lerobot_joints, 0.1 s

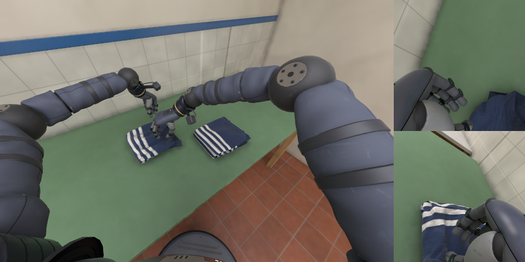R joints 111 -12 -136 64 -163 -42 -92, 497 203 96, -5 20 -98, -25 95 20, 24, tips 15 28 124, 21 66 125, 4 66 125, -13 66 121, -28 69 109. L joints 91 48 -91 78 79 -67 28, 645 306 93, -21 1 -98, -98 6 21, 21, tips 15 -29 124, 21 -64 125, 4 -64 125, -13 -65 121, -27 -67 109. Torso joints 608. Head 7 46. Camera 131 10 521, 69 8 -72, 12 -99 0
{"right_j1.pos": 110.8, "right_j2.pos": -11.8, "right_j3.pos": -136.2, "right_j4.pos": 64.1, "right_j5.pos": -163.1, "right_j6.pos": -42.5, "right_j7.pos": -91.6, "right_grip.pos": 25, "right_thumb_x.pos": 15.1, "right_thumb_y.pos": 27.6, "right_thumb_z.pos": 124.1, "right_index_x.pos": 20.9, "right_index_y.pos": 66.3, "right_index_z.pos": 125.2, "right_middle_x.pos": 4.1, "right_middle_y.pos": 66.5, "right_middle_z.pos": 125.4, "right_ring_x.pos": -12.8, "right_ring_y.pos": 66.3, "right_ring_z.pos": 121.5, "right_little_x.pos": -27.7, "right_little_y.pos": 68.6, "right_little_z.pos": 109.2, "left_j1.pos": 90.6, "left_j2.pos": 48.5, "left_j3.pos": -91.3, "left_j4.pos": 77.8, "left_j5.pos": 79.0, "left_j6.pos": -66.9, "left_j7.pos": 28.2, "left_grip.pos": 21, "left_thumb_x.pos": 14.8, "left_thumb_y.pos": -28.8, "left_thumb_z.pos": 124.2, "left_index_x.pos": 21.3, "left_index_y.pos": -64.4, "left_index_z.pos": 125.5, "left_middle_x.pos": 3.8, "left_middle_y.pos": -64.4, "left_middle_z.pos": 125.4, "left_ring_x.pos": -12.7, "left_ring_y.pos": -64.8, "left_ring_z.pos": 121.4, "left_little_x.pos": -27.3, "left_little_y.pos": -66.7, "left_little_z.pos": 109.3, "t1.pos": 607.9, "pan.pos": 7.0, "tilt.pos": 45.7}

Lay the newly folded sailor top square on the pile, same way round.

{"right_j1.pos": 110.9, "right_j2.pos": -11.3, "right_j3.pos": -136.1, "right_j4.pos": 65.2, "right_j5.pos": -162.7, "right_j6.pos": -41.1, "right_j7.pos": -91.6, "right_grip.pos": 26, "right_thumb_x.pos": 15.1, "right_thumb_y.pos": 25.1, "right_thumb_z.pos": 124.1, "right_index_x.pos": 21.0, "right_index_y.pos": 68.8, "right_index_z.pos": 125.2, "right_middle_x.pos": 4.1, "right_middle_y.pos": 68.9, "right_middle_z.pos": 125.4, "right_ring_x.pos": -12.8, "right_ring_y.pos": 68.9, "right_ring_z.pos": 121.5, "right_little_x.pos": -27.7, "right_little_y.pos": 71.1, "right_little_z.pos": 109.1, "left_j1.pos": 90.6, "left_j2.pos": 48.5, "left_j3.pos": -91.4, "left_j4.pos": 77.9, "left_j5.pos": 78.8, "left_j6.pos": -67.0, "left_j7.pos": 28.6, "left_grip.pos": 22, "left_thumb_x.pos": 14.8, "left_thumb_y.pos": -26.9, "left_thumb_z.pos": 124.2, "left_index_x.pos": 21.3, "left_index_y.pos": -66.4, "left_index_z.pos": 125.5, "left_middle_x.pos": 3.8, "left_middle_y.pos": -66.4, "left_middle_z.pos": 125.4, "left_ring_x.pos": -12.6, "left_ring_y.pos": -66.9, "left_ring_z.pos": 121.4, "left_little_x.pos": -27.3, "left_little_y.pos": -69.3, "left_little_z.pos": 109.4, "t1.pos": 607.9, "pan.pos": 7.0, "tilt.pos": 45.7}
